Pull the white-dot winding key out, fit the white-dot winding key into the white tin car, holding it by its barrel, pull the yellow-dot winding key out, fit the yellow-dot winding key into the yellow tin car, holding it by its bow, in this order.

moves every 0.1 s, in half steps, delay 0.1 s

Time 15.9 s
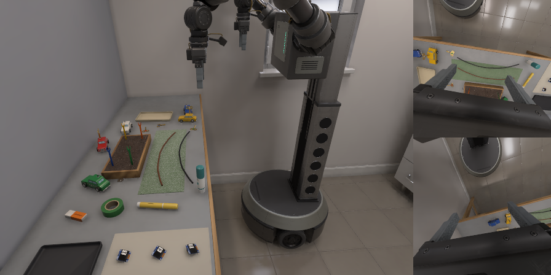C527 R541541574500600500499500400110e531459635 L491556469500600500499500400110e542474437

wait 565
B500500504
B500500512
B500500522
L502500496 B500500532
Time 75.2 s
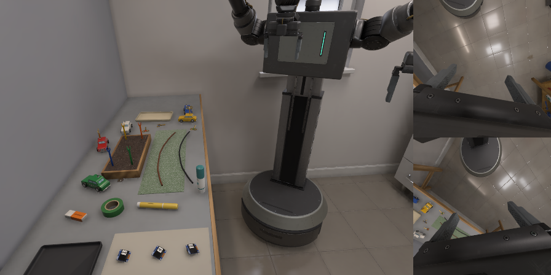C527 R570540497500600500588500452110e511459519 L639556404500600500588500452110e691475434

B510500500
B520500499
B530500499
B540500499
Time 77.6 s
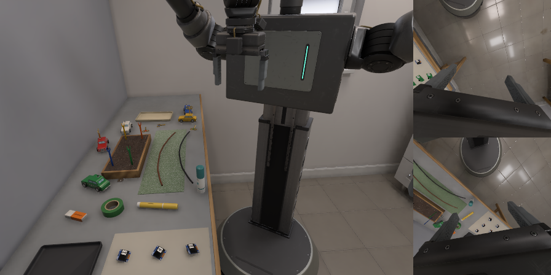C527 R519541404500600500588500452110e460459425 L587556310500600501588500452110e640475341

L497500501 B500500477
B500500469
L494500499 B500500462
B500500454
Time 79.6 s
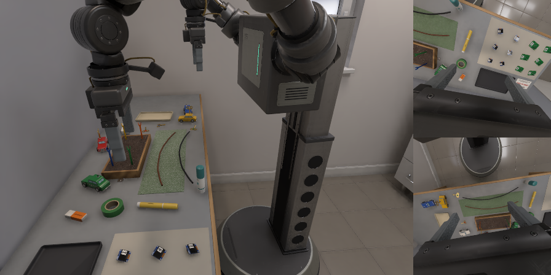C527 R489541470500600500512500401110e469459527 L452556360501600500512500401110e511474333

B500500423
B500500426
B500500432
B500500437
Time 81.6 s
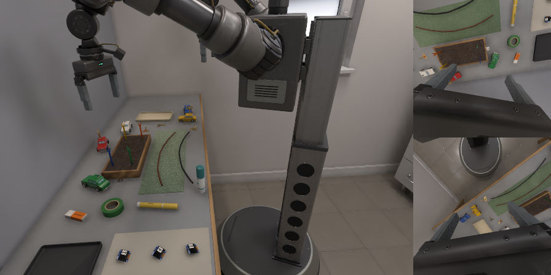C527 R498541504500600500467500406110e509459566 L417556422500600500467500406110e456475375

hold
hold
hold
hold
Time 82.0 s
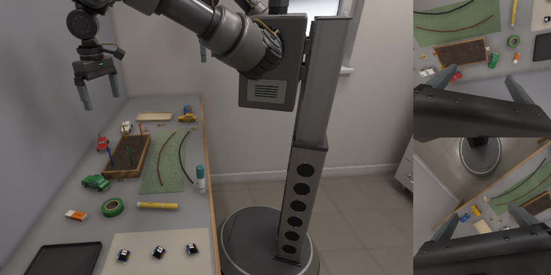C527 R498541504500600500467500406110e509459566 L417556422500600500467500406110e456475375

hold
hold
hold
hold
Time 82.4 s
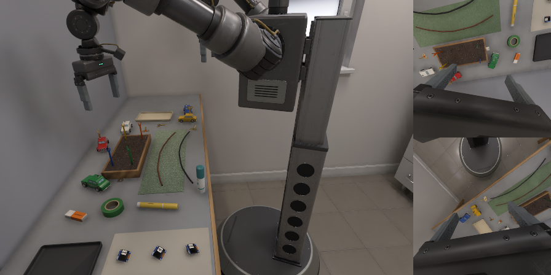C527 R498541504500600500467500406110e509459566 L417556422500600500467500406110e456475375

hold
hold
hold
hold
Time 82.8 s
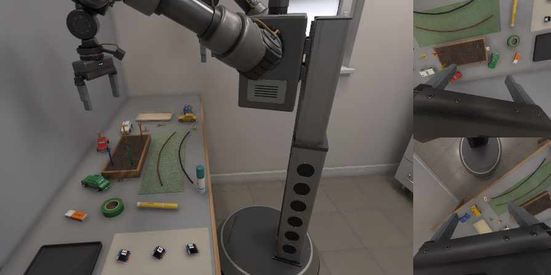C527 R498541504500600500467500406110e509459566 L417556422500600500467500406110e456475375

hold
hold
hold
hold
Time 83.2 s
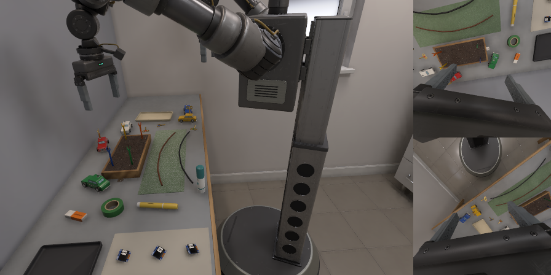C527 R498541504500600500467500406110e509459566 L417556422500600500467500406110e456475375

hold
hold
hold
hold
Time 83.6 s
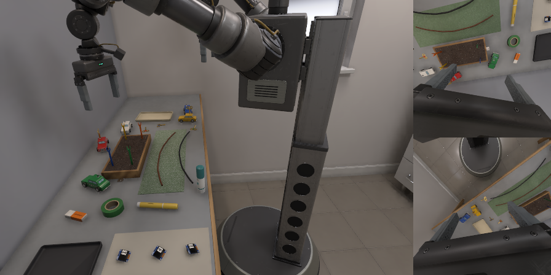C527 R498541504500600500467500406110e509459566 L417556422500600500467500406110e456475375

hold
hold
hold
hold
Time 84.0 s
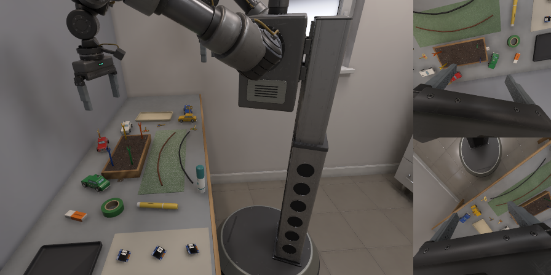C527 R498541504500600500467500406110e509459566 L417556422500600500467500406110e456475375

hold
hold
hold
hold
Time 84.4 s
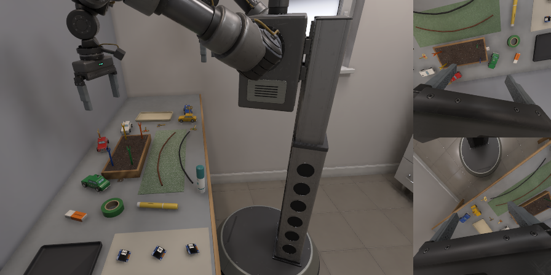C527 R498541504500600500467500406110e509459566 L417556422500600500467500406110e456475375

hold
hold
hold
hold
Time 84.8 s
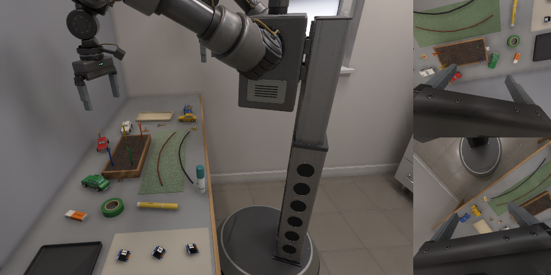C527 R498541504500600500467500406110e509459566 L417556422500600500467500406110e456475375

hold
hold
hold
hold
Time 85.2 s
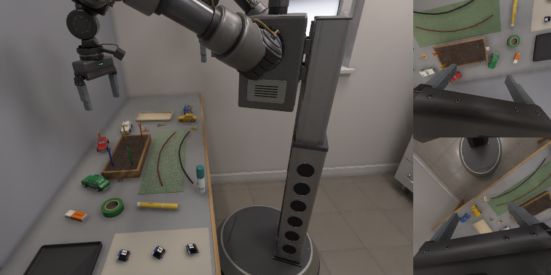C527 R498541504500600500467500406110e509459566 L417556422500600500467500406110e456475375

hold
hold
hold
hold
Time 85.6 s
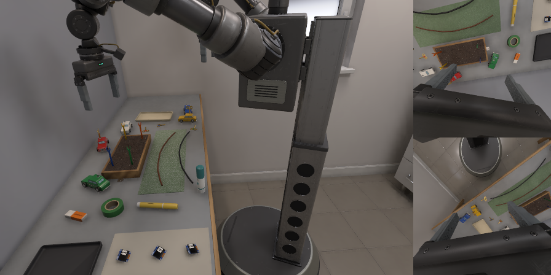C527 R498541504500600500467500406110e509459566 L417556422500600500467500406110e456475375

hold
hold
hold
hold
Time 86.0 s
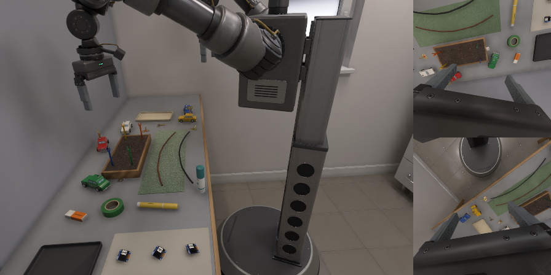C527 R498541504500600500467500406110e509459566 L417556422500600500467500406110e456475375

hold
hold
hold
hold
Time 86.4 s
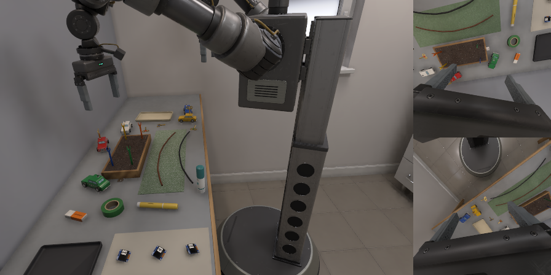C527 R498541504500600500467500406110e509459566 L417556422500600500467500406110e456475375

hold
hold
hold
hold
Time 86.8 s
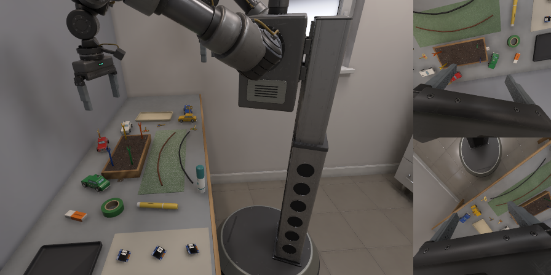C527 R498541504500600500467500406110e509459566 L417556422500600500467500406110e456475375

hold
hold
hold
hold
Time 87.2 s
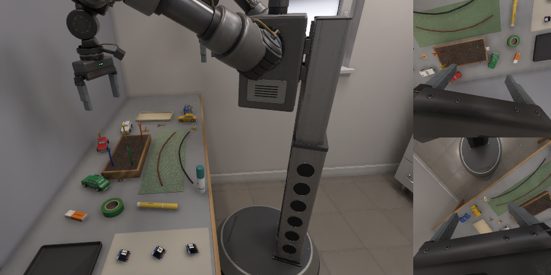C527 R498541504500600500467500406110e509459566 L417556422500600500467500406110e456475375

hold
hold
hold
hold
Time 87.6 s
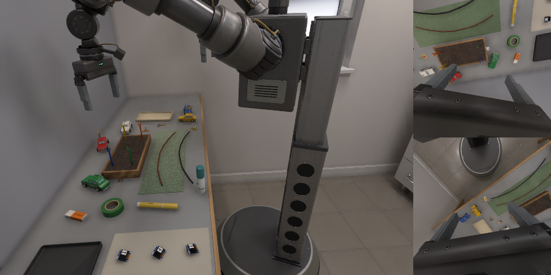C527 R498541504500600500467500406110e509459566 L417556422500600500467500406110e456475375

hold
hold
hold
hold
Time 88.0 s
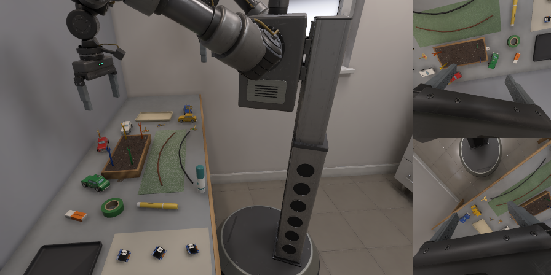C527 R498541504500600500467500406110e509459566 L417556422500600500467500406110e456475375

hold
hold
hold
hold
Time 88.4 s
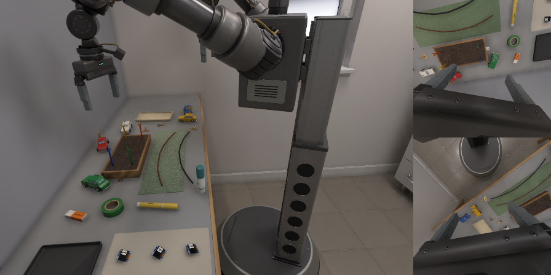C527 R498541504500600500467500406110e509459566 L417556422500600500467500406110e456475375

hold
hold
hold
hold
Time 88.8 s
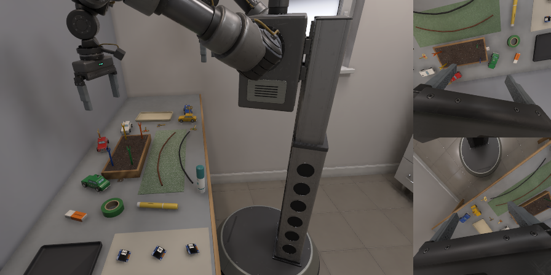C527 R498541504500600500467500406110e509459566 L417556422500600500467500406110e456475375

hold
hold
hold
hold
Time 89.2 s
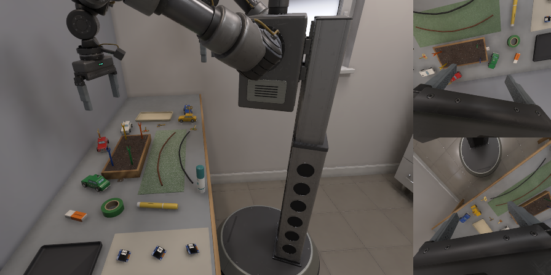C527 R498541504500600500467500406110e509459566 L417556422500600500467500406110e456475375

hold
R495516511498508495460 L509512524501508503500
R490532522495518487460 L522526549503516508500
R485550535491526481460 L533542578506526511500
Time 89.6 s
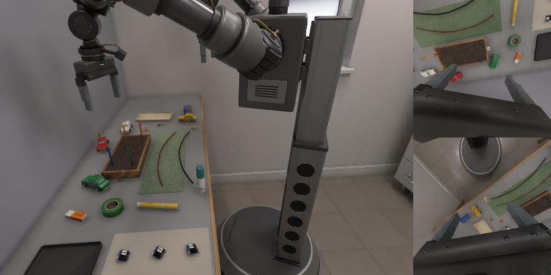C527 R498542505502600500464500407099e509460566 L418557424499600501465500406110e456475375

R481558544490532478460 L538548593507532514500
R480564546488534477460 L542552604507534514500e474512543
R480566546486536478460 L545552605509536515500e472512553
R480566541483534479470 L547552606511536514500e471516560
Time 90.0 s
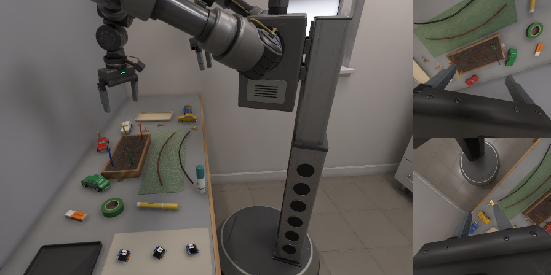C527 R495553513515598491446500416041e505472577 L426567441491599505447500415110e451478381

R479564543483534479500 L547552606511536514500
R477564542483534479500 L547554606512536512500
R475564541482536481500 L545554605512536512500
R476564540481536483500 L546554603515534511500e472536573
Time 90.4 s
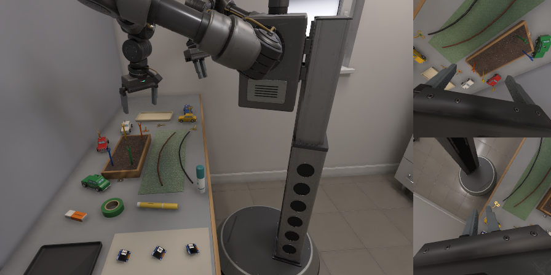C527 R491565521525594475429500430018e505488590 L434576461485598515428500430110e446482393

R476562540479536484500 L546552603515534511500e476540579
R476562540478536486500 L550552605516536509500e479544578
R475562541478534486500 L549552607516536509500
R472562543477534488500 L547552606516536507500
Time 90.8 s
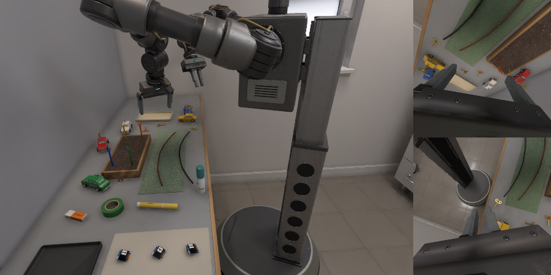C527 R486577528526586457414500448018e510503602 L443586480483595527415500448110e441489408

R471562542476536489500 L547552606516534507500
R470562539475536491500 L546550603516534507500e490566572
R470562539475536493500 L550552605516534507500e493566569
R469562541475534493500 L550552605517536505500e497570562
